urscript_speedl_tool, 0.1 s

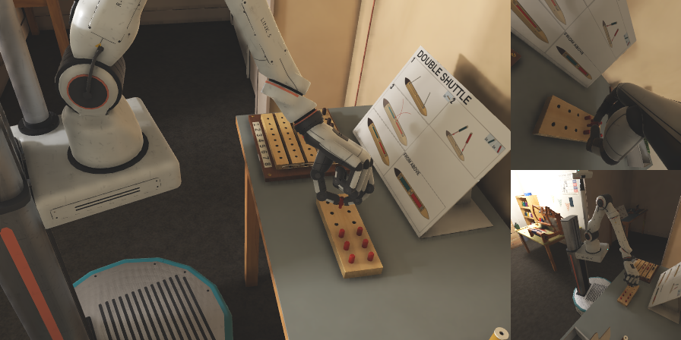R 205 750 746, -1 90 -43, 97 -9 -21, 0, tips 25 51 154, 26 78 156, 9 64 89, -14 61 79, -31 59 72. Camera 834, 1 66 76, 100 -2 0

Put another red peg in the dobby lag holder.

speedl(in_tool([0.092, 0.017, -0.125, -0.36, 0.47, -0.09]), a=5)
rq_move(254)
set_thumb([0.000, 0.000, 0.000])
set_index([0.000, 0.000, 0.000])
set_middle([0.000, 0.000, 0.000])
set_ring([0.000, 0.000, 0.000])
set_little([0.000, 0.000, 0.000])
